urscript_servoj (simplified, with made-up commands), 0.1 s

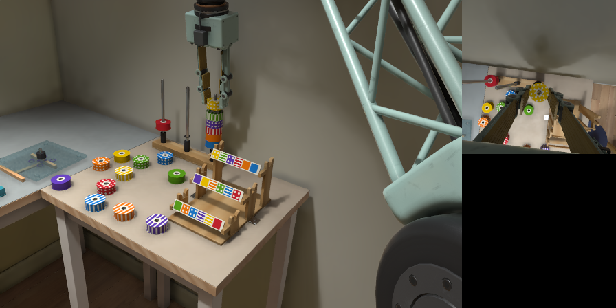R joints 40 49 77 -8 49 54, 736 -642 232, 0 -14 -99, -100 -1 0, 49. Torso joints 182. Base. Camera 100 252 596, 48 -76 -44, -83 -56 7
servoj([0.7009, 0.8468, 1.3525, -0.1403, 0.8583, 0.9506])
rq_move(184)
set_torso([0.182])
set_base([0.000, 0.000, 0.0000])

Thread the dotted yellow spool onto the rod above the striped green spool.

servoj([0.7009, 0.8545, 1.3625, -0.1429, 0.8371, 0.9539])
rq_move(187)
set_base([0.000, 0.000, -0.0001])
